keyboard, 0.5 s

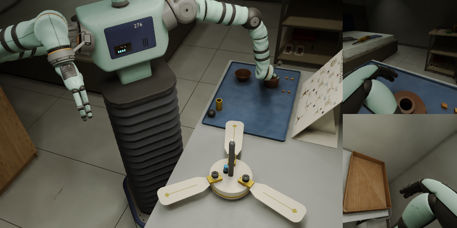R -279 527 639, 0 100 0, 38 0 -93, 81, tips 13 -10 103, 18 89 104, 3 90 105. L 435 1055 1424, 64 71 30, 43 0 -90, 81, tips 13 16 100, 18 -95 101, 4 -96 102. Base. Camera 1938, -6 67 74, 100 10 0

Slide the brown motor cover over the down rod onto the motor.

L> d2 f15 s1 i1
